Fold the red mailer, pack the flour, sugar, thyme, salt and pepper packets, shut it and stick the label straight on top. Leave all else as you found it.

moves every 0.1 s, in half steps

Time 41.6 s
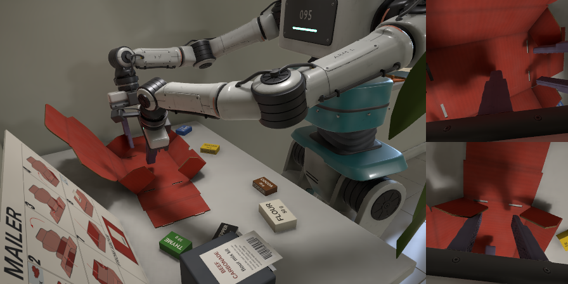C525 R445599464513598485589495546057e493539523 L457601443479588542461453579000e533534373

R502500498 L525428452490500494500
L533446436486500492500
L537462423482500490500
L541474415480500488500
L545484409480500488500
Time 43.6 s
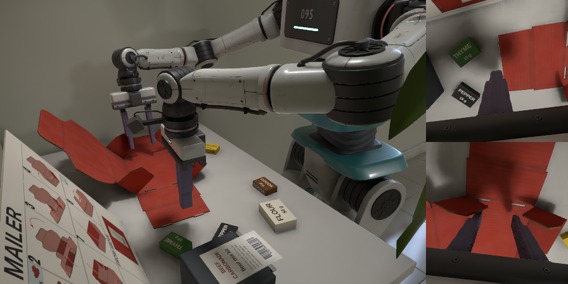C525 R446600463511598484589497545057e494540525 L488598384500600501456499590000e549520341

R512540478 L517468586508500504500
R506532488498502502500 L517468584508502504500
R504528494 L515474584508502504500
R502520498 L509482582506500502500
R500514500 L497496574506500500500
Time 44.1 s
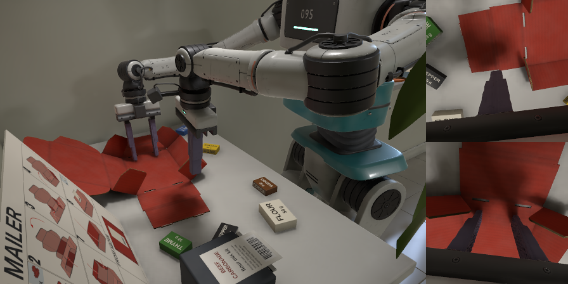C525 R448609460509598482590500544057e496545524 L492591409496600508457491590000e544519346

R500510500 L489508562
R500510500 L489512542
L490510524
L486506524500500502500
L483504532
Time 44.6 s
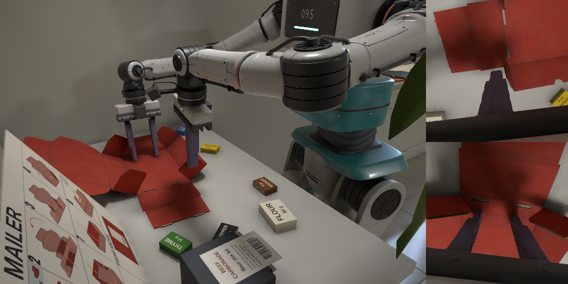C525 R448609460509598482590500544057e496545524 L489593419496600509457490590000e539521354

R500510500500500500500 L481502538
L479502538
L481500536
L482500530
L488500518
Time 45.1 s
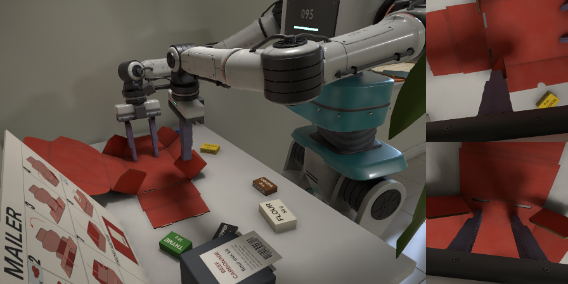C525 R448609460509598482590500544057e496545524 L484593429496600509457490590000e533521363

L492498510504500502500
L484478506516500508500
R500506500 L470460506530500514500
R498488500 L450466519536500517500
R498466502500500500540 L433488537534500517500
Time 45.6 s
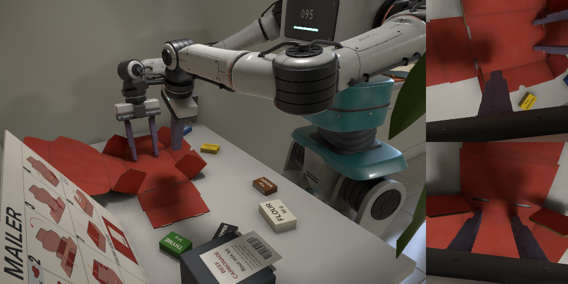C525 R448607460509598482590500544057e496544524 L476586432486594530459467585000e537523357

R496448504500500500540 L425512549528500514500
R494446504500500498540 L427530549522500510500
R490450502502500494540 L437546541514500508500
R486452500504500490540 L449550533
R484456500506500490529 L466540523502500502500
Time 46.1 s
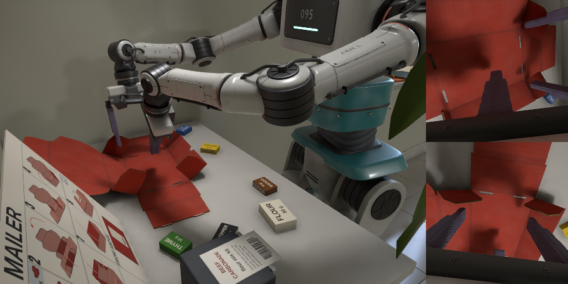C525 R446593461514598484590495544127e493538522 L459596443480588543462452579000e533531369

R486464500506500490500 L482524514
R490476498504500492500 L492510506
R494486498502500496500
R498494500
hold
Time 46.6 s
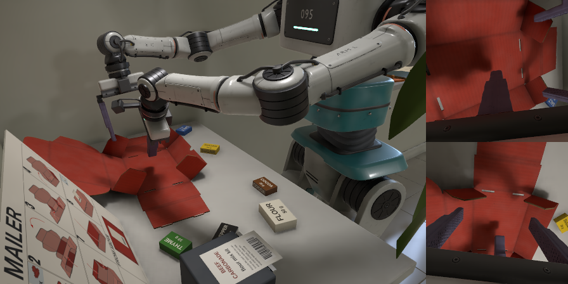C525 R444589460518597486589489543128e490532516 L457598445480588543462452579000e533533372

hold
hold
R488504502 L496520504
R478506502502500500500 L494540510
R474506502 L494546512
R474504502500500498500 L496538512
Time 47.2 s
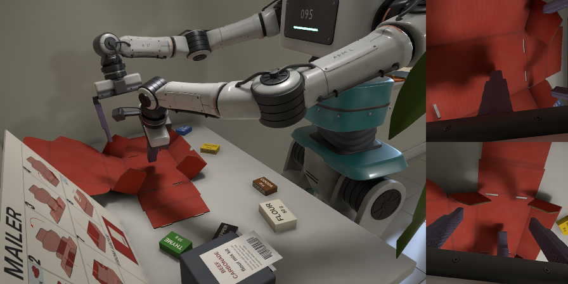C525 R440590461519597487589489543128e489530512 L456604446480588544462452579000e532536376

R476504504 L498528506
R478504508 L498522504
R484504512 L498516500
R488502512 L500512500500498500500
R490502510 L500514500
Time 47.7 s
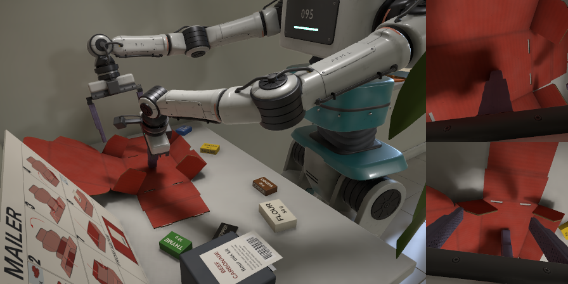C525 R435590463520597487589488543128e488527507 L456609447479588544462452579000e533538379

R494502506
R504506506502498498500 L500514500
R512510508
R518504512502500496500
R526496516504500494500
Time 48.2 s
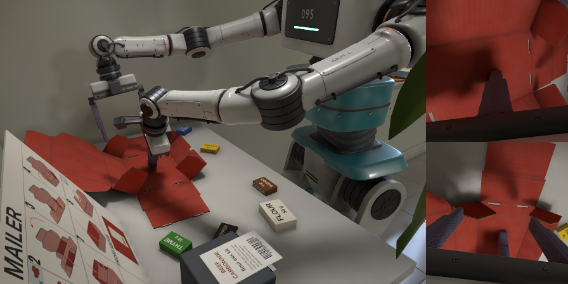C525 R437591465520597488589487544128e488528510 L456609447479587544462452579000e533538379

R534496517506500490500
R536498519506498488500
R536504521504498488500
R534510519504500492500
R532516518
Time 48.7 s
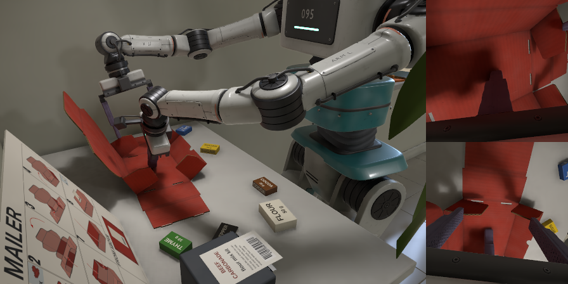C525 R445589470525596490588481544128e490531518 L456609447479587544462452579000e533538379

R530522516500500498500
R526526516498500502500
R522528514498500504500
R514522510
R506516506
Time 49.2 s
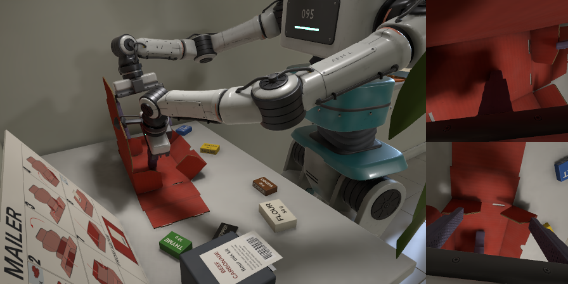C525 R451592472520597488588487545127e494536529 L456609447479587544462452579000e533538379

hold
hold
R502520506500502502500
R504526508498502506493
R502524506
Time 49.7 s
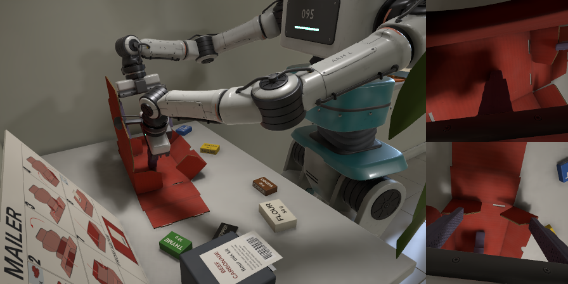C525 R452593473516598486589492545128e495537533 L456609447479587544462451579000e533538379

R494522500504500494483
R490522496506500492500
R490526496506500490473 L500514500
R488528496506500492500
R488530496504500496490
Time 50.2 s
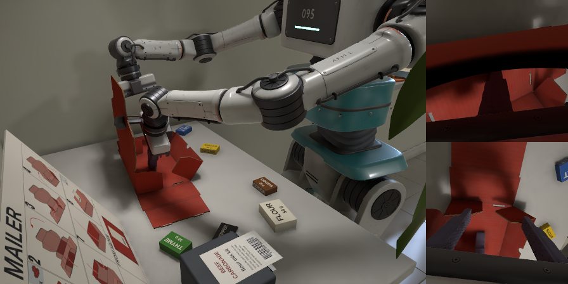C525 R450593472523597488588485545098e493536527 L456609447478587544462451579000e533538379

R486532494
R490534492502502500490
R488536490
R492538490502500502490
R490542488500500504500
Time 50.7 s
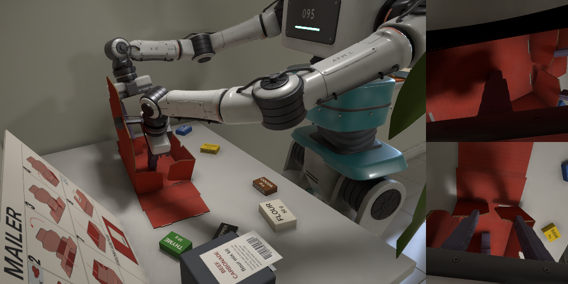C525 R447593470522597488588485544067e492535523 L456609447478587544462451579000e533538379

R496542490500500504493
R494546490498500506500
R498546490498500506496
R496548492498500506500
R498548494498500504500
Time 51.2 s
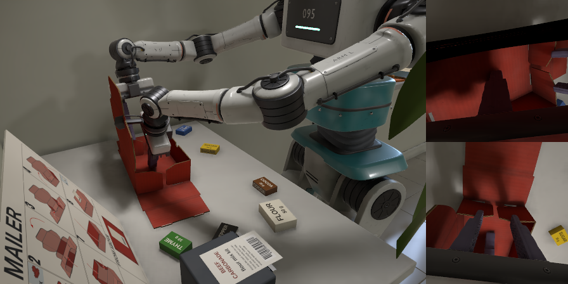C525 R446594468515598484589494545053e493537526 L456609447478587544462451579000e533538379

hold
hold
hold
hold
L504476490
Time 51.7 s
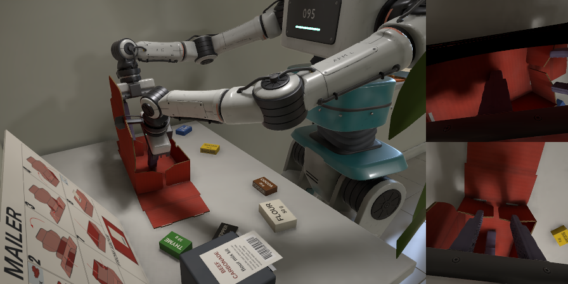C525 R447595467514597482589496545053e493537527 L456609447478587544462451579000e533538379

L510440480496500496500
R496546504506502500500 L511424466494500496500
L519436454490500492500
L527452436486500490500
L533466421482500490500
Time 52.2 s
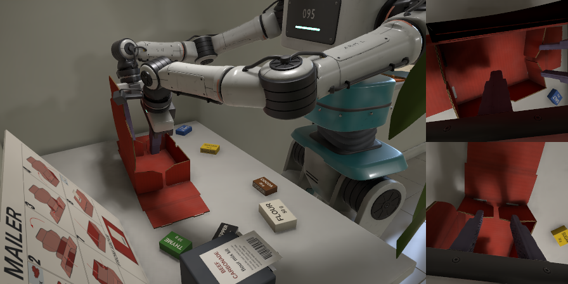C525 R447595467513598482589496545053e493537527 L462592437481591536460459582000e533528367

L537478413480500488500
L539488411480500486500
L539496409482500488500
L541504405482500488500
L541512405482500488500
